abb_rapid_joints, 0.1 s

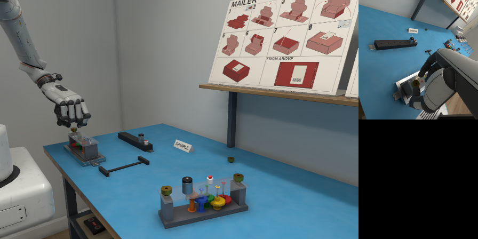R joints -68 41 86 -61 95 109, 392 460 89, 3 -3 -100, 55 -83 4, 18, tips 24 39 155, 24 94 156, 9 62 103, -14 58 91, -30 56 83. Torso joints 528. Base. Camera 93 -605 361, 61 76 -23, 78 -62 -1
MoveAbsJ [-67.6,40.7,86.3,-61.1,95.2,109.3], vmax, fine, tool0;
g_MoveTo 17.9;
Set_thumb [24.0,38.8,154.5];
Set_index [24.1,94.2,156.0];
Set_middle [9.0,61.8,103.4];
Set_ring [-14.1,58.1,90.9];
Set_little [-30.5,55.7,83.0];
Set_torso [528.3];
Set_base [0.0,0.0,0.0];

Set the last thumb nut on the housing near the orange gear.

MoveAbsJ [-65.7,36.5,89.2,-62.3,95.1,106.6], vmax, fine, tool0;
g_MoveTo 18.1;
Set_thumb [24.5,39.3,155.1];
Set_index [24.1,93.5,155.5];
Set_middle [9.0,61.7,104.9];
Set_ring [-13.8,57.7,92.8];
Set_little [-29.5,55.7,85.0];
Set_base [0.0,-0.2,0.0];
